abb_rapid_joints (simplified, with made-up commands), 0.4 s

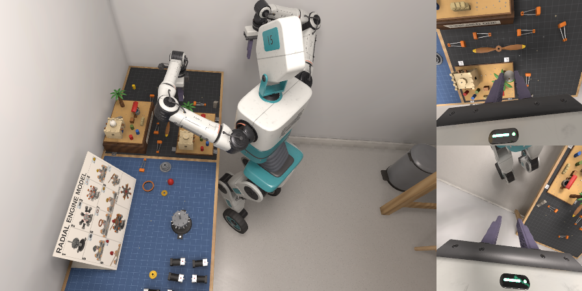R joints 131 54 -91 111 -54 110 -83, 340 -240 308, 0 1 -100, 55 83 1, 43. L joints 115 29 -107 88 -69 86 99, 498 142 167, 1 0 -100, 70 -72 1, 29. Torso joints 299. Base. Camera -298 782 1314, 33 -41 -85, -73 -68 4
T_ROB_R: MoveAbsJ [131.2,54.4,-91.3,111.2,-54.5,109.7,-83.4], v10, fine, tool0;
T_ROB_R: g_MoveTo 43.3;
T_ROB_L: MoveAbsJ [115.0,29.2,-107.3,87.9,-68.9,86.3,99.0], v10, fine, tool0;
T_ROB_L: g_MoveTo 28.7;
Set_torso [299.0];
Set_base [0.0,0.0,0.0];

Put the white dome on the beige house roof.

T_ROB_R: MoveAbsJ [131.3,54.4,-91.3,111.1,-54.4,109.9,-83.4], v10, fine, tool0;
T_ROB_L: MoveAbsJ [118.5,46.5,-106.8,109.9,-70.7,87.8,87.7], v300, fine, tool0;
T_ROB_L: g_MoveTo 21.2;
Set_torso [298.0];
